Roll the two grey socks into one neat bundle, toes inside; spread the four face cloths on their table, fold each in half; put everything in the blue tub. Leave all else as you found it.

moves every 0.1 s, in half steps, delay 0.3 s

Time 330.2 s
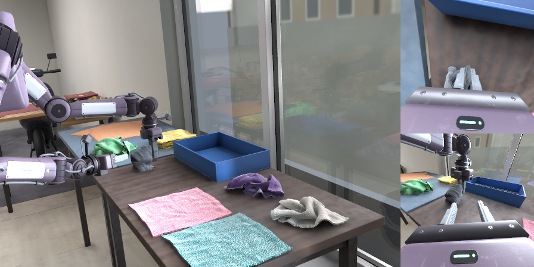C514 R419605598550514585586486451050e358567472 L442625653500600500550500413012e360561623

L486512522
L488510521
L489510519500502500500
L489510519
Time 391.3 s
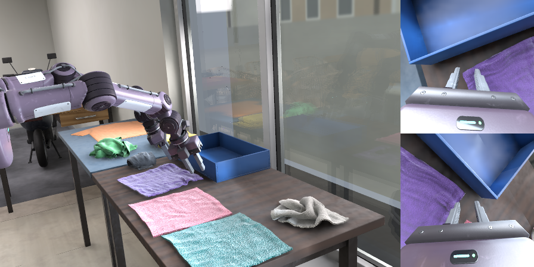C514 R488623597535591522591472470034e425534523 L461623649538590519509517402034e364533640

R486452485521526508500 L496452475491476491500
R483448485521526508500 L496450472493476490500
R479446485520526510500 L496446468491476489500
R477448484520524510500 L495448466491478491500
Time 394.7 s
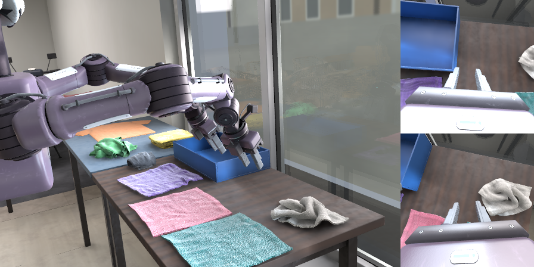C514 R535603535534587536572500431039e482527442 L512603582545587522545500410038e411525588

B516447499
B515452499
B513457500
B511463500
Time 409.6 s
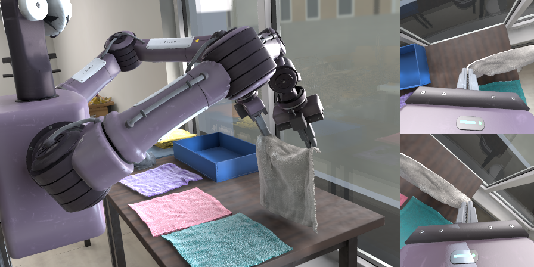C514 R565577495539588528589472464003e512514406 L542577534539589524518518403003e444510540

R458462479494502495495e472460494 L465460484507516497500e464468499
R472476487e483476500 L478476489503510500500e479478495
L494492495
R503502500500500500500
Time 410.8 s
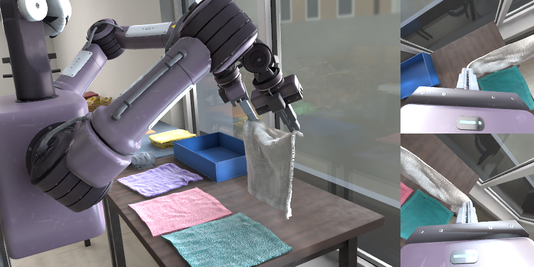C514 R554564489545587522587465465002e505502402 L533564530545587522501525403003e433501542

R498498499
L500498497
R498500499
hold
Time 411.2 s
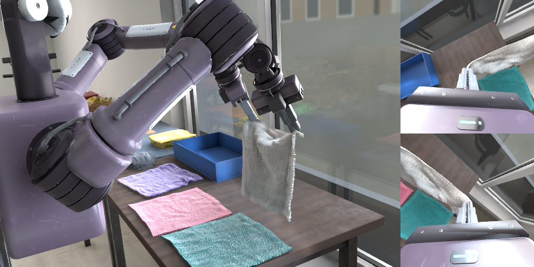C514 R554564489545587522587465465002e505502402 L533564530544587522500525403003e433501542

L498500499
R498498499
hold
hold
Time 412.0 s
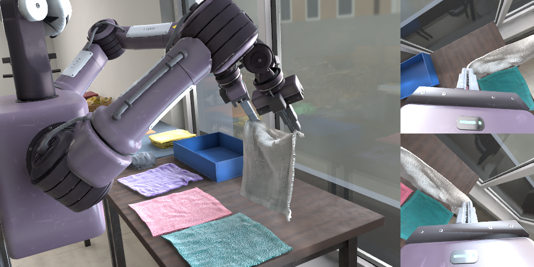C514 R554564490545587522587465465002e505502402 L534564530544587522501525403003e433501541

hold
hold
hold
hold
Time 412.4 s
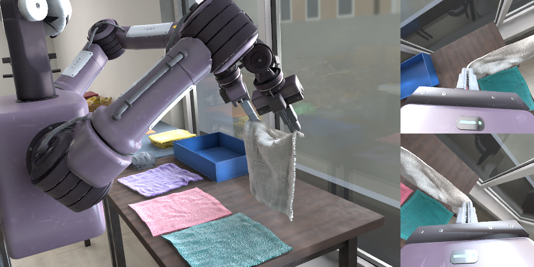C514 R554564490545587522587465465002e505502402 L534564530544587522500525403003e433501541

hold
hold
hold
hold
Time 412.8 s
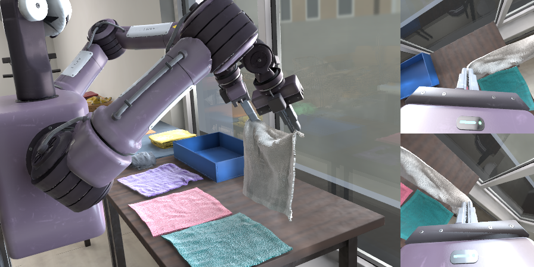C514 R554564490545587522587465465002e505502402 L534564530544587522500525403003e433501541

hold
hold
hold
hold
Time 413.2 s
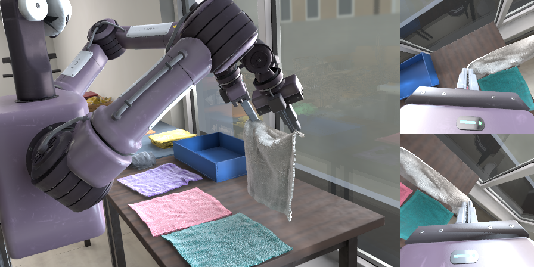C514 R554564490545587522587465465002e505502402 L534564530544587522500525403003e433501541

hold
hold
hold
hold
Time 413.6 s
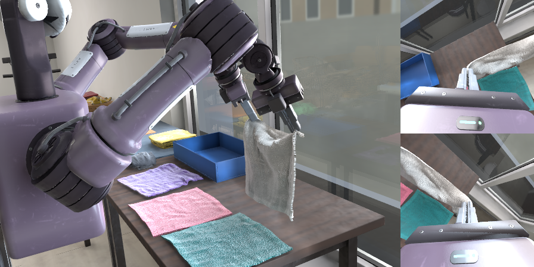C514 R554564490545587522587465465002e505502402 L534564530544587522500525403003e433501541

hold
hold
hold
hold
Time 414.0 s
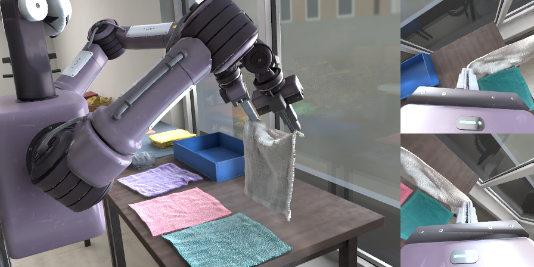C514 R554564490545587522587465465002e505502402 L534564530544587522501525403003e433501541

hold
hold
hold
hold
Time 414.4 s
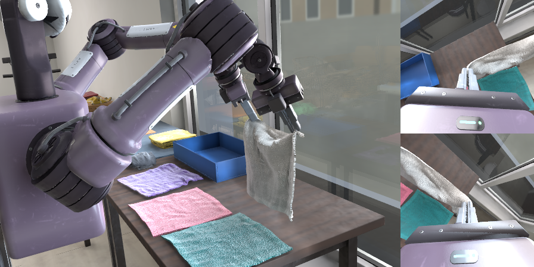C514 R554564490545587522587465465002e505502402 L534564530544587522501525403003e433501541

hold
hold
hold
hold
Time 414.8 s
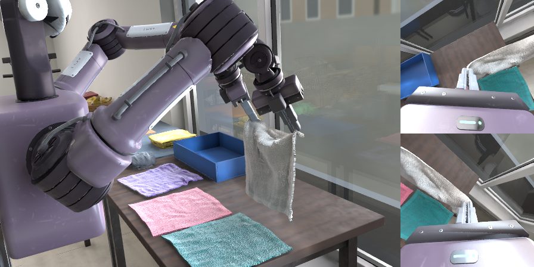C514 R554564490545587522587465465002e505502402 L534564530544587522501525403003e433501541

hold
B500501500
B500508500
B500521501
B500534501
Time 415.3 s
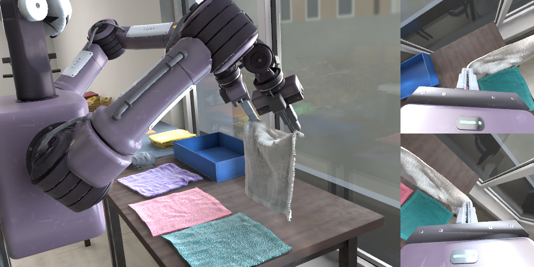C514 R554564490545587522587465465002e505502402 L534564530544587522501525403003e433501541

B501544501
B501551502
R497498500 L497500500 B499483500
hold
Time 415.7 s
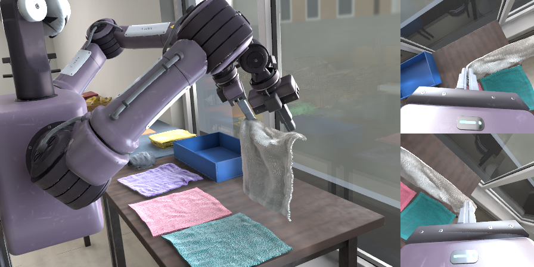C514 R551564496544587523587465464000e501502410 L531564536544587523500525403003e429501549

hold
hold
hold
R472496569 L474506573
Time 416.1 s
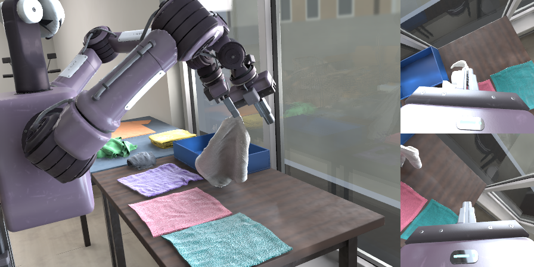C514 R543563511546587519586462466000e498502409 L524566551546587518501520402003e429501550

hold
hold
hold
hold
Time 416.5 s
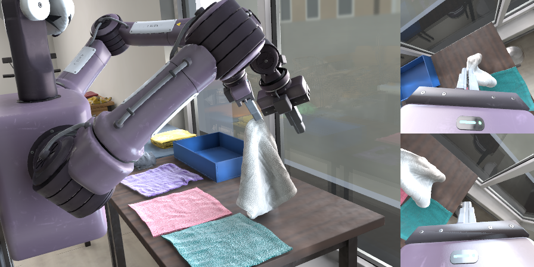C514 R556564488544587523586466462000e503502407 L536564528544587523498527404003e433501548

R515506476503500502500 L515500476503500502500 B502497499
hold
hold
hold
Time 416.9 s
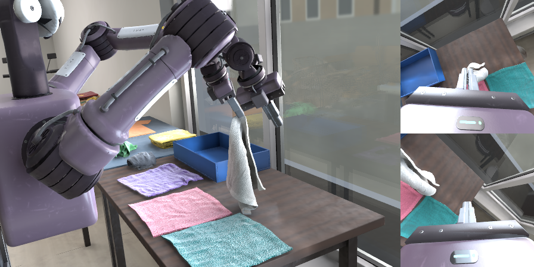C514 R547563500545586523586464465000e500502410 L526563540545586522501524403003e428501550

hold
hold
hold
hold
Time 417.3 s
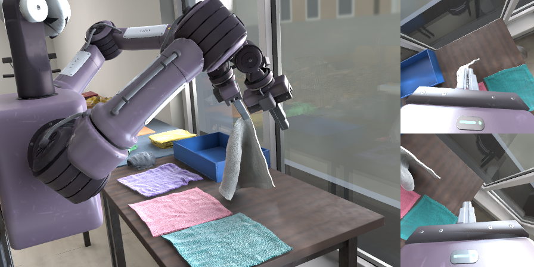C514 R549565501544587523587465466000e501502412 L529565541544587522502524403003e428501551

hold
hold
hold
hold
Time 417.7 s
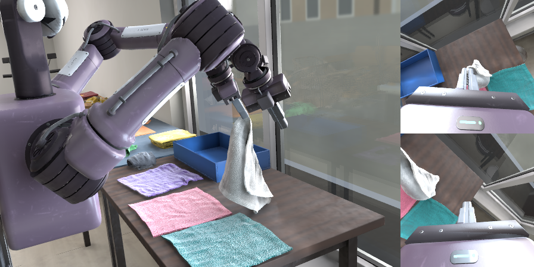C514 R549564500544587523587465466000e501502412 L529564540544587523502525403003e428501550

hold
hold
hold
hold
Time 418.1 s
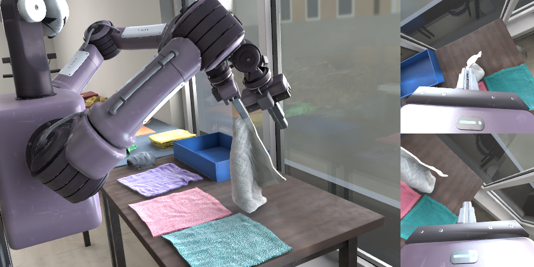C514 R549564500544587523587464466000e501502412 L528565540544587523502524403003e428501550

hold
hold
hold
hold
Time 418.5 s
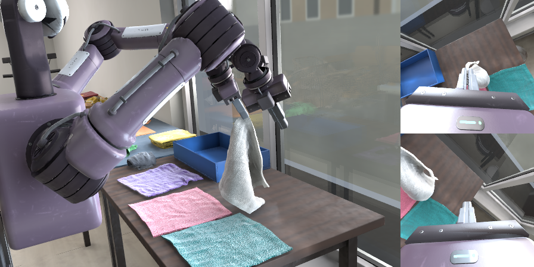C514 R549564500544587523587465466000e501502412 L529565540544587523502524403003e428501550

hold
hold
hold
hold
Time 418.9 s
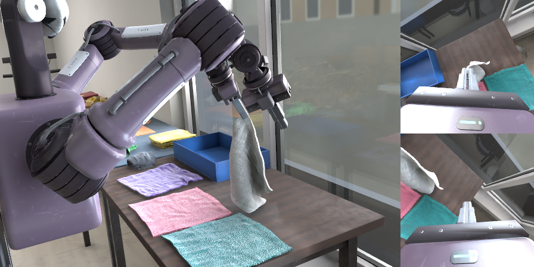C514 R549564500544587523587465466000e501502412 L529565540544587523502524403003e428501550

hold
hold
hold
hold
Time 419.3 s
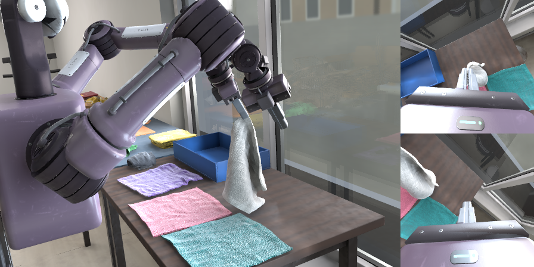C514 R549564500544587523587465466000e501502412 L529565540544587523502524403003e428501550

hold
hold
hold
hold
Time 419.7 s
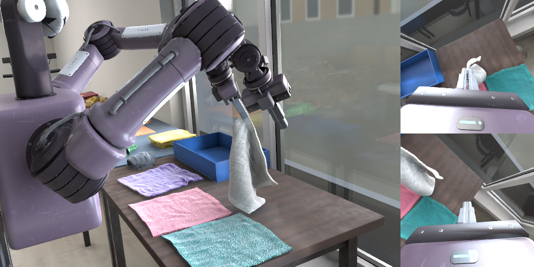C514 R549564500544587523587465466000e501502412 L529565540544587523502524403003e428501550

hold
hold
hold
hold
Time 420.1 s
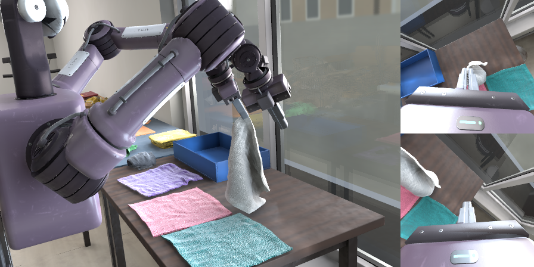C514 R549564500544587523587465466000e501502412 L529565540544587523502524403003e428501550

hold
hold
hold
hold
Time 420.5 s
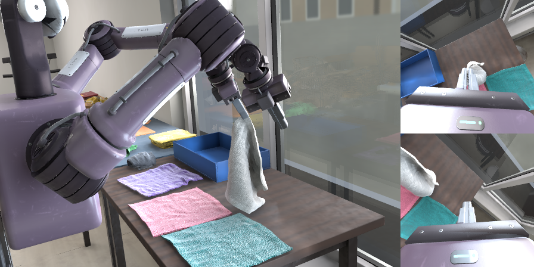C514 R549564500544587523587465466000e501502412 L529565540544587523502524403003e428501550

hold
hold
hold
hold
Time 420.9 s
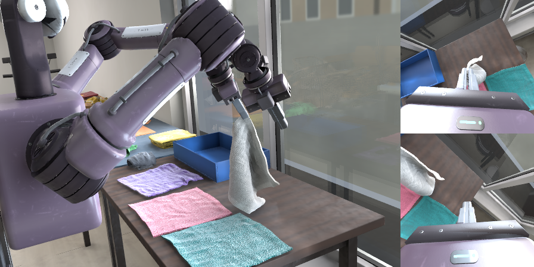C514 R549564500544587523587465466000e501502412 L529565540544587523502524403003e428501550

hold
hold
hold
hold
